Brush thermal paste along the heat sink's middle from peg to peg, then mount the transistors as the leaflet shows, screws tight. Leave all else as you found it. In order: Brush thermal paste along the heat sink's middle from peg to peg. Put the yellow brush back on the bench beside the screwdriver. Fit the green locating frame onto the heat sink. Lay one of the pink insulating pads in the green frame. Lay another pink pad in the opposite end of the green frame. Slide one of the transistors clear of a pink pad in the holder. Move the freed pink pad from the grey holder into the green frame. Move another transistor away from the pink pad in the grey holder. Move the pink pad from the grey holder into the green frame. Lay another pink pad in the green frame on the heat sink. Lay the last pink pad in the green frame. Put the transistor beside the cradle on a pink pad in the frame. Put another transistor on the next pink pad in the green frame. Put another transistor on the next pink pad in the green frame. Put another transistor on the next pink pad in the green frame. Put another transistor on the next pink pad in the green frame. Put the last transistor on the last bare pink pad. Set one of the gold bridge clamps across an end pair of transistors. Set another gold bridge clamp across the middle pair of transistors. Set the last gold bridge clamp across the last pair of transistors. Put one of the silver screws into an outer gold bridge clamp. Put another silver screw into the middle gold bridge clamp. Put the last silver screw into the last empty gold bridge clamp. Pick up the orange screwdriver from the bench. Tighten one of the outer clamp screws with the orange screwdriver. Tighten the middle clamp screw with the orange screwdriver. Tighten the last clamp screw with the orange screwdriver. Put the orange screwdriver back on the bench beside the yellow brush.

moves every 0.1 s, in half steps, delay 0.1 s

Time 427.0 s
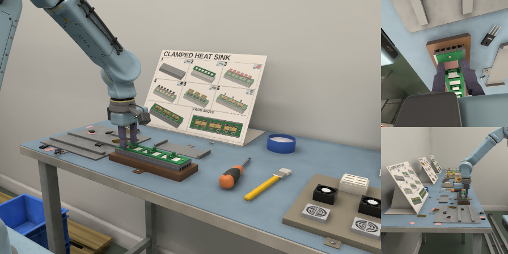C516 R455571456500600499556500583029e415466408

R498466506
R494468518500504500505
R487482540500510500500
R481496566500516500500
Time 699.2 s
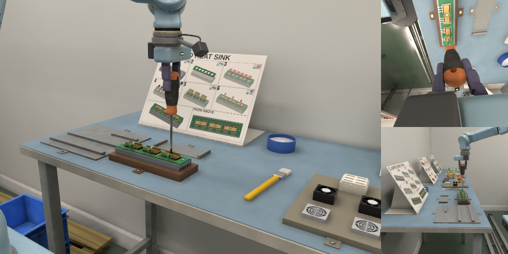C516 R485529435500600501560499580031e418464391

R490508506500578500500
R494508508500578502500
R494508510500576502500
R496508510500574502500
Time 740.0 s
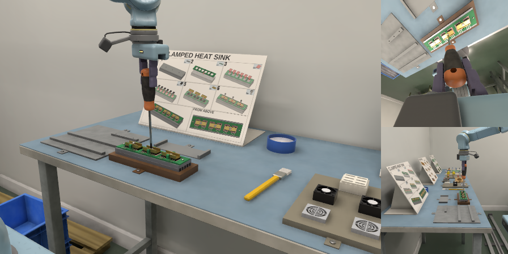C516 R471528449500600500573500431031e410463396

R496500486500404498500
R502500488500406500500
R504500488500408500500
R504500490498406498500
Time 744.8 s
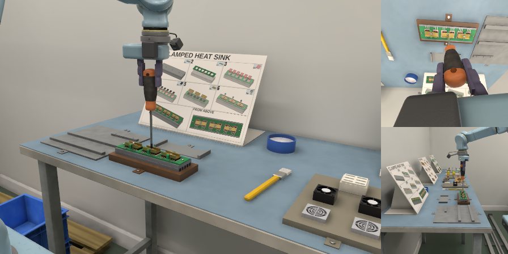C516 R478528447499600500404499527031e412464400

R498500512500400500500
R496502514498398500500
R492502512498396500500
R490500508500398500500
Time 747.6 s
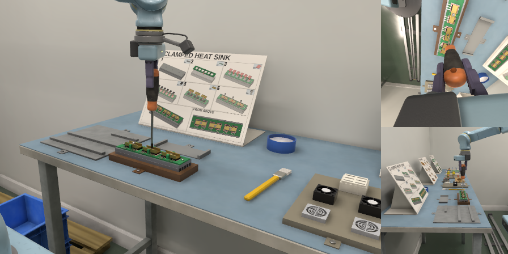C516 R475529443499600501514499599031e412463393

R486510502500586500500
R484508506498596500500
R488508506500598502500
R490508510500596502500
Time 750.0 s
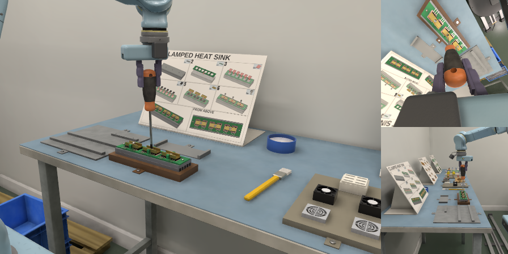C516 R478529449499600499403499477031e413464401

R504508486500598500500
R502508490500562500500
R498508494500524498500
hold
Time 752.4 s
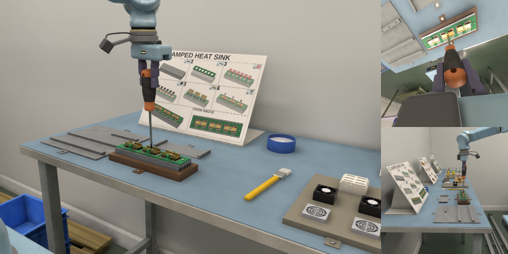C516 R471529448500600500583500444031e409463396

R498500486500406498500
R504498486500406500500
R506500490498406500500
R508500490500406500500
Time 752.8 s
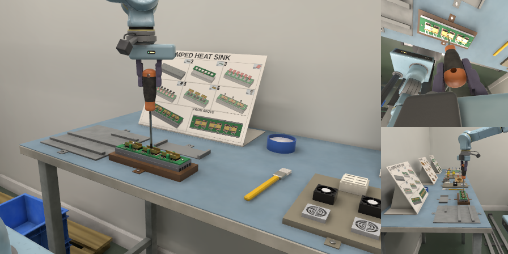C516 R471529446500600500599500512031e409463394

R506500490500406498500
R508500492500406498500
R510498494500406498500
R514500496500406500500
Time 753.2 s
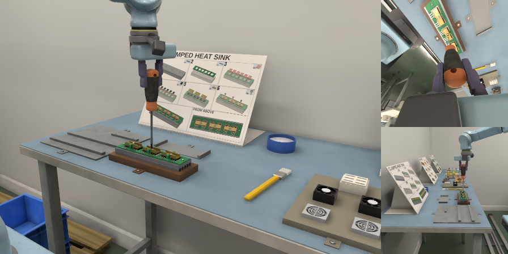C516 R472529444500600501567499574031e409463394

R514500498500404500500
R510502500500428500500e514502496
R504508500500466500500
R500510500500512500500
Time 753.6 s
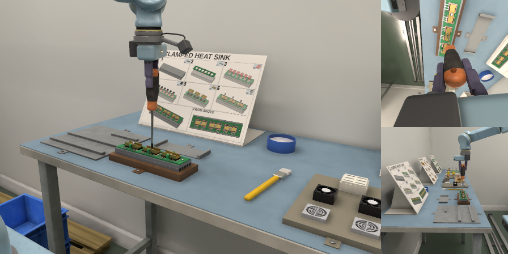C516 R475529444499600501514499599031e412463393

R488510502498558498500
R486510504498586500500
R486508504500586500500
R490508506500580502500
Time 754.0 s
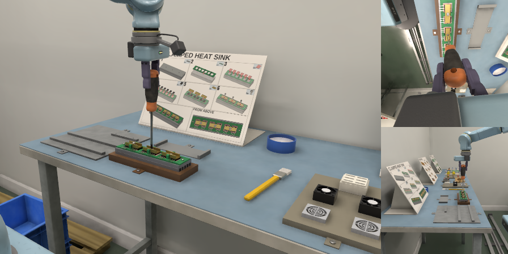C516 R473529444500600501555499584031e410463393

R492508506500576502500
R492508506502576502500
R494508506502576502500
R496508510500576502500
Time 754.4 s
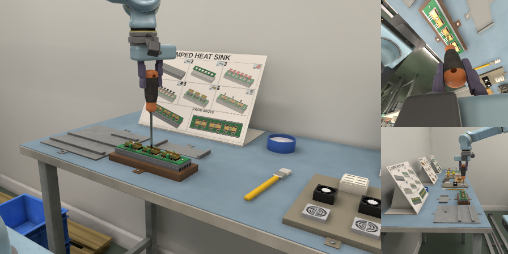C516 R471529445501600501591499541031e409463393

R496508512500576502500
R498508512500576502500
R500508510502576502500
R502508510502576502500
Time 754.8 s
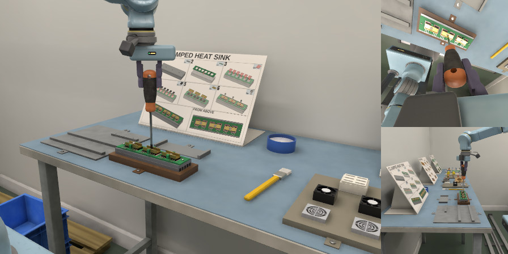C516 R471529447501600500599499487031e409463394

R500508510502574500500
R502508512500574500500
R506508512500576502500
R508508510502576502500
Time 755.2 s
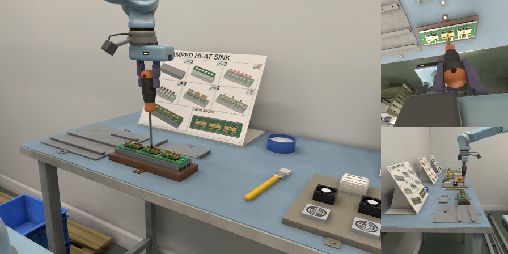C516 R471529449501600499578499437031e410463396

R506508508502576500500
R508508506502576500500
R510508506502576500500
R510508504502574500500
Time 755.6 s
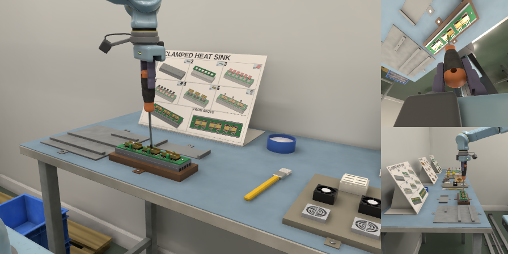C516 R472529450500600499532499405031e412464398

R508508502502558500500
R508508504500538500500
R506508502500528500500
R504508500502528498500
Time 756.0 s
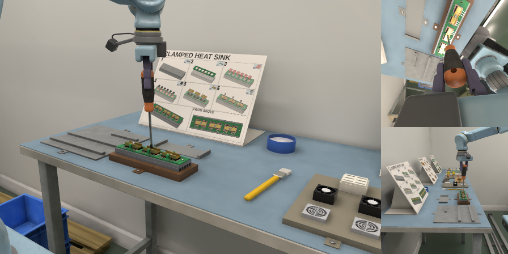C516 R474529451500600499497499400031e413464399

R504506500502528498500
R506508502500528500500
R506508502500528500500
R504506498502528498500
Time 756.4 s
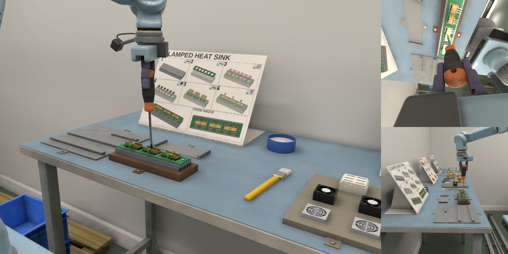C516 R474529451499600499478499402031e413464399

R504506498502528498500
R500500500500496500500
hold
hold
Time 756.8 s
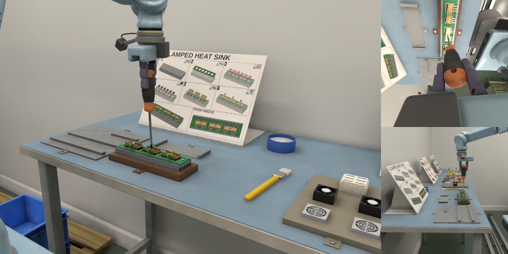C516 R475529451499600499473499404031e413464399

hold
hold
R504502500500522500500
R506504500500544500500
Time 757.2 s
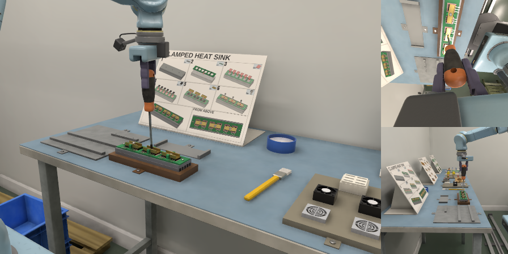C516 R475529451500600499471499404031e413464399

R508506500500550500500
R508506500500552500500
R508506498500554500500
R508504494502554500500
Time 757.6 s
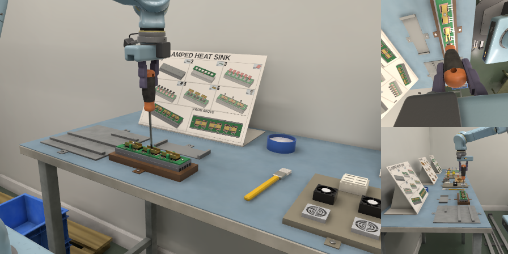C516 R476529451499600499439498421031e414465401

R506504496502540500500
R504506498500526500500
R500504498500522498500
R502504498500522498500
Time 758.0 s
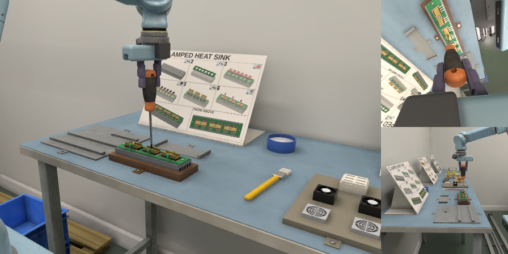C516 R477529450498600500421499438031e413464400

R504504498500520500500
R504504498500520500500
R500504498500522498500
R500504498500522498500
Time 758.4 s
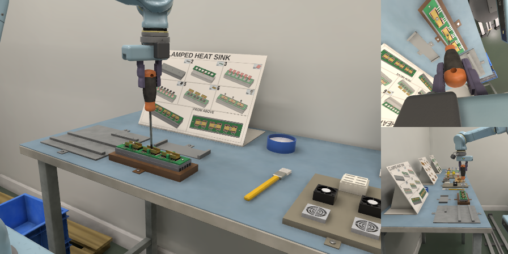C516 R477529450499600500414499449031e413464401

R504504498500520500500
R502504498500520500500
R504504498500522500500
R504504498500520500500
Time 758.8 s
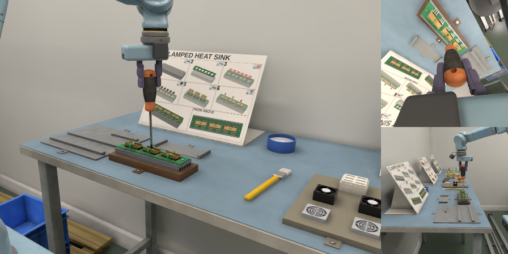C516 R477529449499600500408499461031e413465401

R502504498500518500500
R500504498500514498500
R500504498500512498500
R502504498500514500500
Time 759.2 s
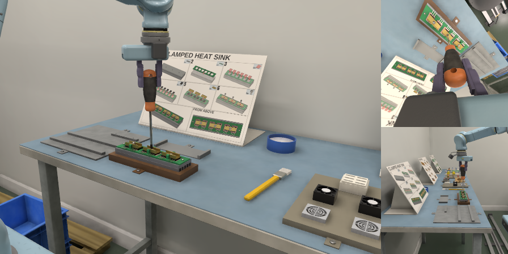C516 R478529449499600500405499469031e413464401

R502504498500514500500
R502504498500512500500
hold
hold
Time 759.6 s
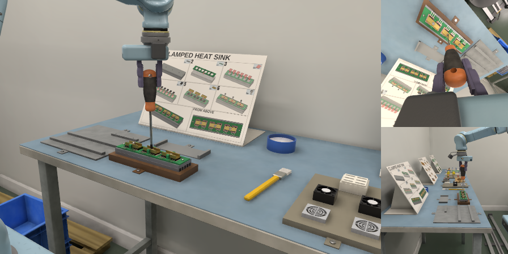C516 R478529449498600500403499475031e413464401

R498502504498494498500
R498500504498484498500
R500488502500484500500
R500478498502488500500
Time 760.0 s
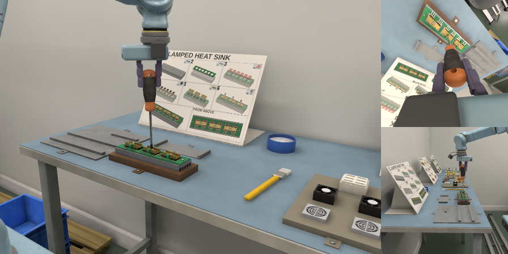C516 R478529449499600500405499468031e413465401

R494478504500470500500
R488484510500444500500
R484492514500418500500
R478496512500400498500
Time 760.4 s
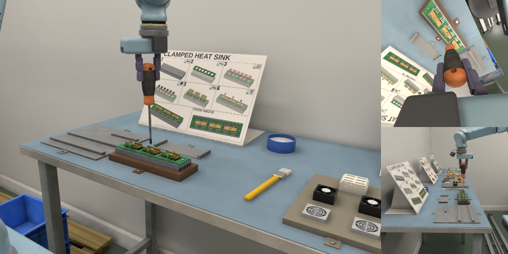C516 R476525450499600500419499441031e412464400

R474500514498392498500
R472500512498394498500
R476500506500394500500
R478500502500396500500
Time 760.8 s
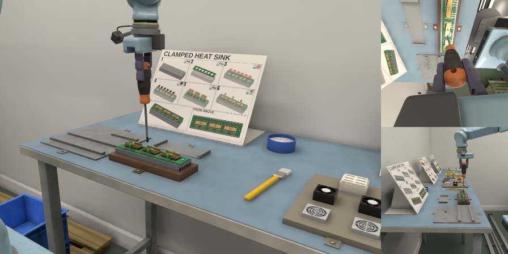C516 R470525453500600499487499401031e410463398

R478500504498396500500
R476500502498396498500
R480500496500398498500
R484498494500402500500
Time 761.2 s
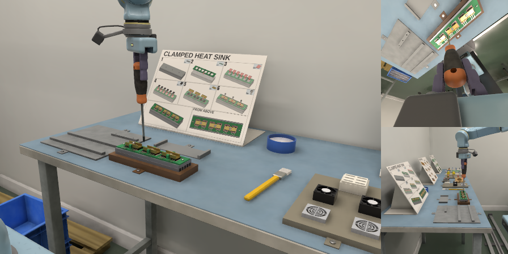C516 R466525453501600499561499421031e407463396

R488500494500402500500
R490500494500400500500
R492498494500402500500
R494500496500402500500
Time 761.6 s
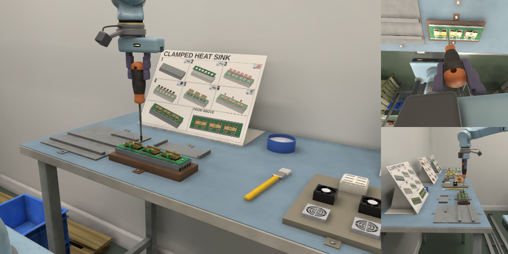C516 R463525452500600500599500484031e406462394

R492500496500402498500
R496500496500402498500
R500498498500402500500
R502500500500402500500
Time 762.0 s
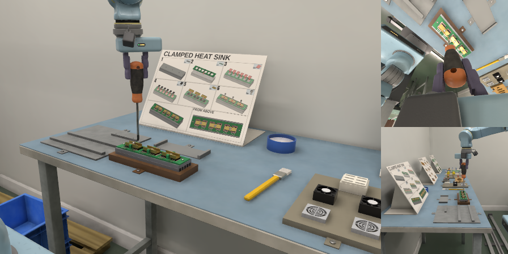C516 R462525451501600500583499556031e405462393

R502500504500402500500
R502502506500402500500
R504504506500404500500
R500506504500428498500
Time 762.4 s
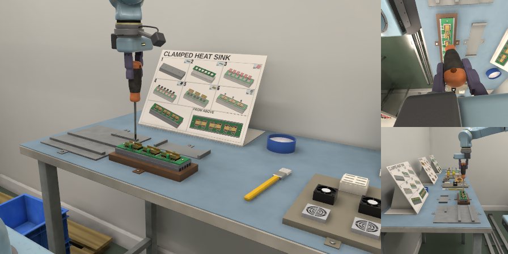C516 R462525452500600500524500597031e406462394

R502506504500458500500
R500504504500480500500
hold
hold
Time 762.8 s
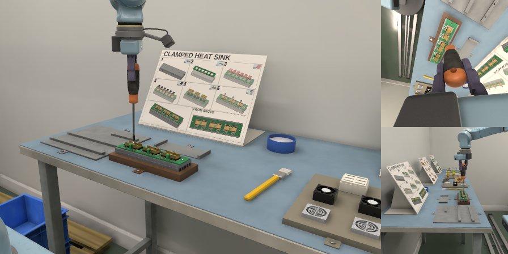C516 R463527453500600500495500600031e406462394

R500498500500500500500
hold
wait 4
R500502498
R500504496
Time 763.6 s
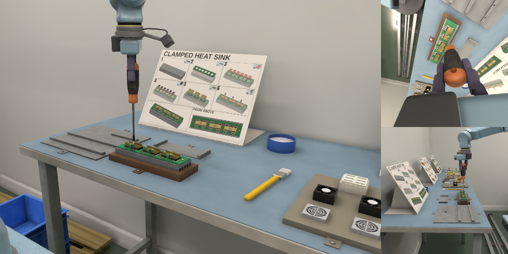C516 R463526453500600500495500600031e406462394

R500506498
R500508500
R500508500
R498506500500506500500
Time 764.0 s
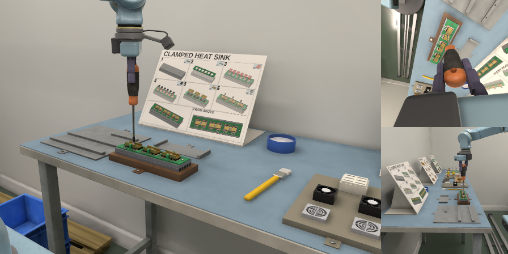C516 R463528453500600500495500600031e406462394

R494504498500538500500
R488504498500574500500
R488504498500592502500
R486506502500596502500
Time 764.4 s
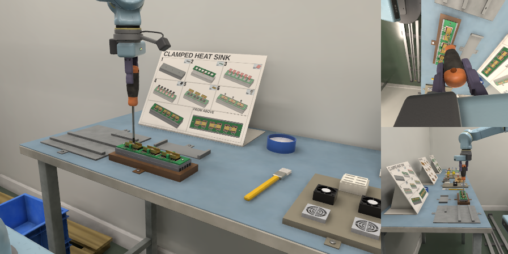C516 R461528452501600501532499595031e405462393

R488504504500594502500
R488504508498594502500
R492504508500594504500
R492504510500596502500
